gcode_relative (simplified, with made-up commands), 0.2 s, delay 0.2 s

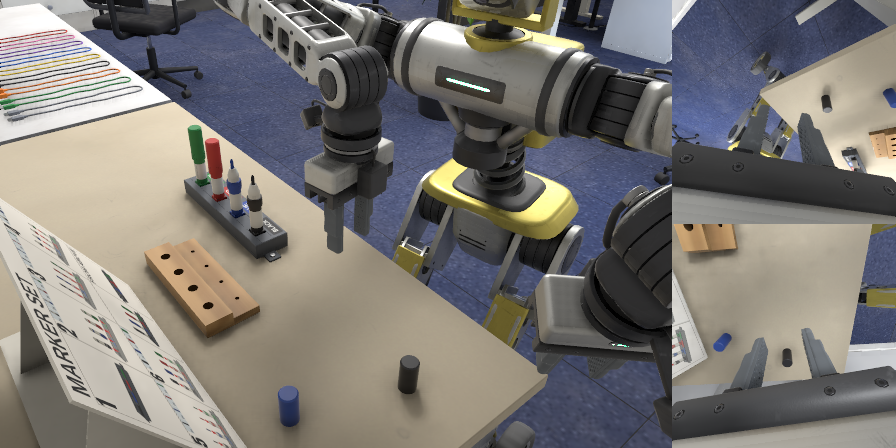R 405 14 179, -1 -1 -100, -100 1 1, 42. L 453 322 210, -31 -22 -93, 58 -82 0, 35. Base. Camera 854 387 601, -62 -54 -57, -66 75 1

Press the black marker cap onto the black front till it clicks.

T1 G91 G1 X8.4 Y40.1 Z-20.9
